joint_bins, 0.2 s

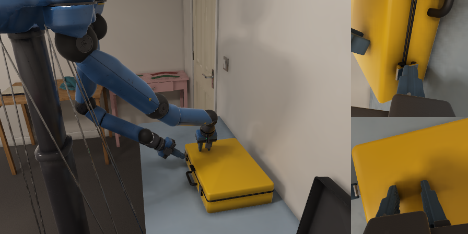R joints -31 38 33 24 -60 -68, 539 152 118, 1 41 -91, 100 -1 0, 35. L joints -15 -21 87 -44 -18 -38, 426 169 75, 80 1 -60, -60 0 -80, 0. Torso joints 839. Base. Camera 225 -1051 831, 13 91 -40, 99 -16 -4

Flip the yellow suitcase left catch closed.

128 132 120 129 132 125 94 130 131 126 132 128 123 0 128 128 128 128
